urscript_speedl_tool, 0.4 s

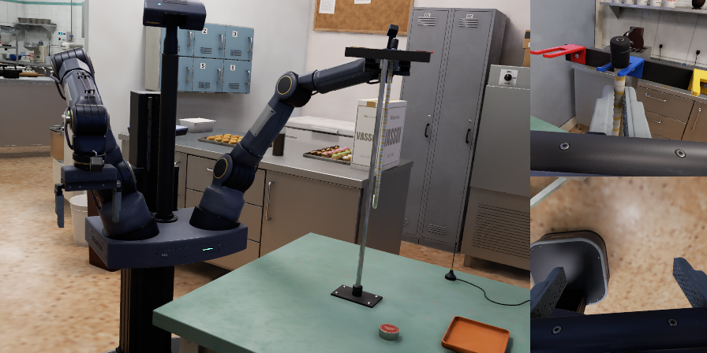R -368 389 1178, 0 100 0, -85 0 -53, 110. L 292 -1 1290, -13 0 -99, -99 0 13, 9. Base. Camera 564, 2 22 98, 100 -8 0

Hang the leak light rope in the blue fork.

speedl(in_tool([0.000, 0.000, 0.000, 0.00, 0.00, 0.00]), a=5) # right
rq_move(0) # right
speedl(in_tool([-0.004, 0.001, 0.000, 0.00, 0.00, 0.00]), a=5) # left
rq_move(240) # left
set_base([0.000, 0.000, 0.000])
